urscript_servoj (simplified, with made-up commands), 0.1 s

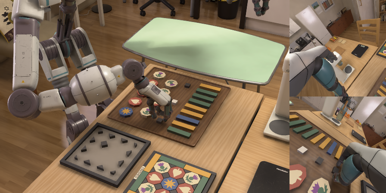R joints 60 32 -61 119 21 -78 45, 602 21 35, 0 0 -100, 92 39 0, 15, tips 21 34 153, 23 83 155, 8 55 93. L joints 93 49 -31 106 58 -106 33, 740 325 499, 0 0 -100, -100 0 0, 119, tips 22 14 152, 30 -130 154, 6 -130 154. Torso joints 464. Camera 1594 -889 1135, -62 52 -59, 65 76 -1
right: servoj([1.0422, 0.5569, -1.0597, 2.0684, 0.3678, -1.3609, 0.7939])
right: rq_move(223)
right: set_thumb([0.021, 0.034, 0.153])
right: set_index([0.023, 0.083, 0.155])
right: set_middle([0.008, 0.055, 0.093])
left: servoj([1.6264, 0.8472, -0.5402, 1.8434, 1.0119, -1.8416, 0.5826])
left: rq_move(0)
left: set_thumb([0.022, 0.014, 0.152])
left: set_index([0.030, -0.130, 0.154])
left: set_middle([0.006, -0.130, 0.154])
set_torso([0.464])

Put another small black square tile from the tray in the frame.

right: servoj([1.0303, 0.5587, -1.0629, 2.0595, 0.3560, -1.3441, 0.7929])
right: rq_move(224)
right: set_index([0.023, 0.083, 0.154])
right: set_middle([0.008, 0.054, 0.092])
